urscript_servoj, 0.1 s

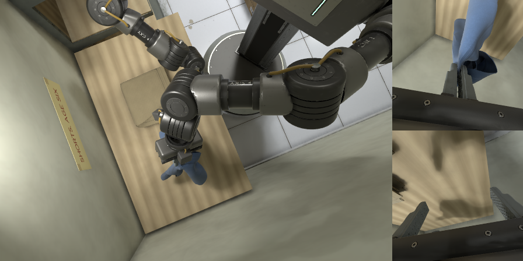R joints 67 29 -116 115 -27 -47 104, 425 -87 95, 36 36 -86, -70 71 1, 110. L joints 115 -16 -121 63 -72 12 -134, 647 -14 414, 41 17 -89, -79 56 -26, 4. Torso joints 891. Base. Camera 597 12 1226, -6 -4 -100, -54 84 0
servoj([1.1743, 0.5131, -2.0209, 2.0103, -0.4733, -0.8148, 1.8110]) # right
rq_move(0) # right
servoj([2.0147, -0.2764, -2.1056, 1.1061, -1.2577, 0.2144, -2.3404]) # left
rq_move(245) # left
set_torso([0.891])
set_base([0.000, 0.000, 0.0000])

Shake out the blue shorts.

servoj([2.0154, -0.2777, -2.1061, 1.1045, -1.2592, 0.2165, -2.3420]) # left
rq_move(255) # left
